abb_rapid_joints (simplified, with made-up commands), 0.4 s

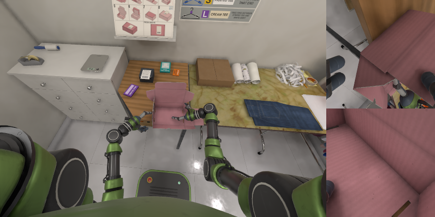R joints 4 11 80 58 -100 8, 594 -68 768, 54 65 -53, 82 -54 18, 119, tips 0 -68 146, 12 70 146, -12 67 147. L joints 15 -24 118 82 -51 110, 461 143 821, 52 -53 -67, 65 -27 71, 95, tips 0 60 145, 12 -52 147, -12 -52 147. Torso joints 550. Base. Camera 100 7 1543, 55 5 -84, 9 -100 0
T_ROB_R: MoveAbsJ [4.1,11.1,79.7,58.5,-100.3,8.4], v10, fine, tool0;
T_ROB_R: g_MoveTo 119.2;
T_ROB_R: Set_thumb [0.0,-67.8,145.9];
T_ROB_R: Set_index [11.5,69.7,145.7];
T_ROB_R: Set_middle [-11.5,67.2,146.7];
T_ROB_L: MoveAbsJ [14.9,-23.8,118.0,82.4,-50.8,109.9], v10, fine, tool0;
T_ROB_L: g_MoveTo 94.6;
T_ROB_L: Set_thumb [0.0,59.9,144.7];
T_ROB_L: Set_index [11.5,-51.8,146.5];
T_ROB_L: Set_middle [-11.5,-52.0,146.9];
Set_torso [549.7];
Set_base [0.0,0.0,0.0];

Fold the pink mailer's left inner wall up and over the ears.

T_ROB_R: MoveAbsJ [3.5,10.2,80.1,55.7,-98.8,6.8], v30, fine, tool0;
T_ROB_R: g_MoveTo 118.9;
T_ROB_R: Set_thumb [0.0,-68.8,145.8];
T_ROB_R: Set_index [11.5,67.7,146.7];
T_ROB_R: Set_middle [-11.5,67.1,146.8];
T_ROB_L: MoveAbsJ [10.6,-25.1,116.5,87.2,-46.1,105.9], v60, fine, tool0;
T_ROB_L: g_MoveTo 109.1;
T_ROB_L: Set_thumb [0.0,67.2,144.8];
T_ROB_L: Set_index [11.5,-60.8,146.6];
T_ROB_L: Set_middle [-11.5,-60.9,146.9];
Set_torso [548.9];
Set_base [-0.1,0.0,0.0];
